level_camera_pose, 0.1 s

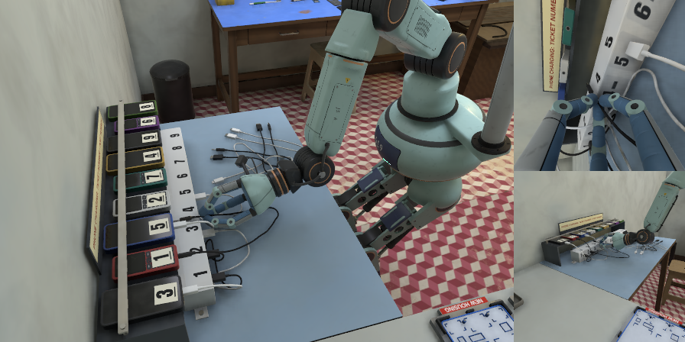R -106 617 556, -91 28 -32, 34 93 -15, 2, tips 0 -11 148, 8 3 145, -7 3 145. Base. Camera 672, 0 66 75, 100 0 0
R474654389409528468534593485002t500500500i500500500m500500500 B500500500

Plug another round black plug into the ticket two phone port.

R474654389409528468534593485000t500502499i495498498m505498497
